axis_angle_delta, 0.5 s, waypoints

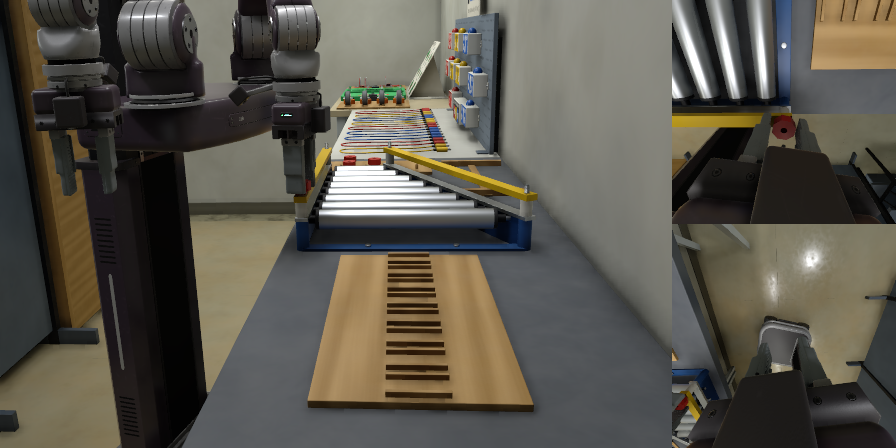R 102 -445 147, 0 0 -100, -92 -40 0, 40. L 305 -220 108, 0 0 -100, 5 -100 0, 37. Base. Camera 674 -1123 325, -32 91 -28, 95 32 -3

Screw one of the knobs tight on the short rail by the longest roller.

right position: 0.0 0.0 0.0
left position: 0.0 0.0 -0.1; rotation: 0.00 -0.01 1.00 62.9
base: 0.0 0.0 0.0
